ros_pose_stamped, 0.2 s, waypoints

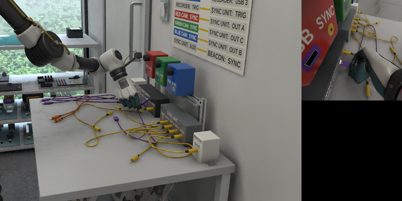R 350 -628 23, 30 -36 -88, -91 -38 -15, 0, tips 15 38 107, 19 52 108, 7 45 63, -10 43 56, -22 42 51. Base. Camera -955 -890 494, 94 16 -31, 17 -98 3
pose: {position: {x: 0.3496, y: -0.6277, z: 0.0231}, orientation: {x: 0.798, y: -0.552, z: 0.234, w: 0.064}}
gripper: {position: 0.0000}
thumb: {thumb_x: 0.0155, thumb_y: 0.0378, thumb_z: 0.1068}
index: {index_x: 0.0190, index_y: 0.0521, index_z: 0.1080}
middle: {middle_x: 0.0066, middle_y: 0.0446, middle_z: 0.0627}
ring: {ring_x: -0.0099, ring_y: 0.0433, ring_z: 0.0558}
little: {little_x: -0.0221, little_y: 0.0418, little_z: 0.0506}
base: {forward: 0.0000, left: 0.0000, turn_left: 0.000}

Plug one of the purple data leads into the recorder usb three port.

pose: {position: {x: 0.3480, y: -0.6259, z: 0.0231}, orientation: {x: 0.798, y: -0.552, z: 0.234, w: 0.064}}
thumb: {thumb_x: 0.0184, thumb_y: 0.0451, thumb_z: 0.1028}
index: {index_x: 0.0206, index_y: 0.0455, index_z: 0.1041}
ring: {ring_x: -0.0101, ring_y: 0.0428, ring_z: 0.0554}
little: {little_x: -0.0216, little_y: 0.0417, little_z: 0.0513}
base: {forward: 0.0001, left: -0.0001, turn_left: 0.000}
